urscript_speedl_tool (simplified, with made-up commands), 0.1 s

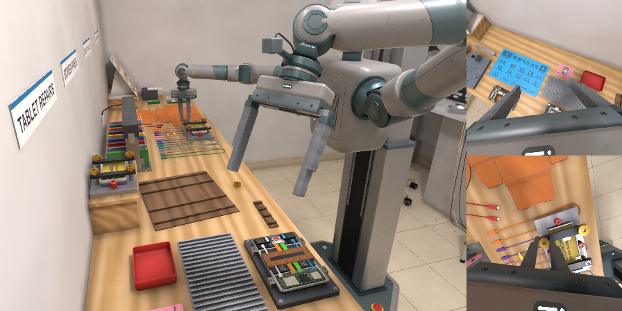R -258 542 1802, 0 100 0, 99 0 -17, 26. L 56 257 526, -32 88 -36, -75 0 66, 128. Base. Camera 1361, 0 39 92, 100 -1 0

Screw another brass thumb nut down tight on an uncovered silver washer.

right: speedl(in_tool([0.000, 0.000, 0.000, 0.03, -0.02, 2.04]), a=5)
right: rq_move(218)
left: speedl(in_tool([0.000, 0.000, 0.000, 0.00, 0.00, 0.00]), a=5)
left: rq_move(0)
set_base([0.000, 0.000, 0.00])
